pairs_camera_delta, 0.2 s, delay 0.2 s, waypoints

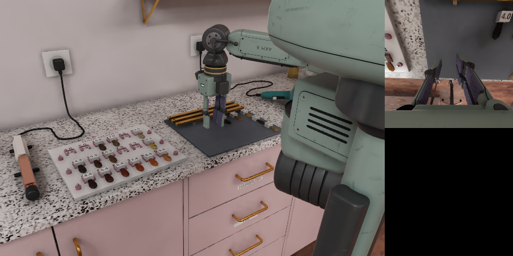R 62 -22 947, -2 90 44, 83 -23 50, 32. Base. Camera 476, 1 -89 -45

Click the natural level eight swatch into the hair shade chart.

position x=+92 y=-18 z=+37 rotation rx=+0.7 ry=-1.2 rz=-1.3 | base forward=-1 left=+0 turn_left=+0.0
